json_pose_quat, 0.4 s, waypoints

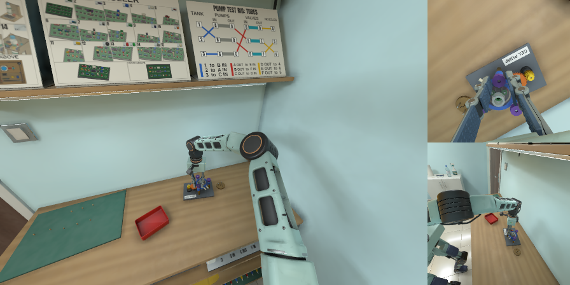R 611 187 883, -1 0 -100, 13 99 0, 31. Base. Camera 10 130 1535, 85 -5 -52, -6 -100 0
{"arm": {"position": [0.611, 0.187, 0.883], "rotation": [0.003, -0.063, -0.998, 0.002], "gripper": 0.031}, "base": [0.000, 0.000, 0.000]}

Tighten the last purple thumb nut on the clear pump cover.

{"arm": {"position": [0.610, 0.187, 0.883], "rotation": [0.001, -0.063, -0.998, -0.002], "gripper": 0.000}}
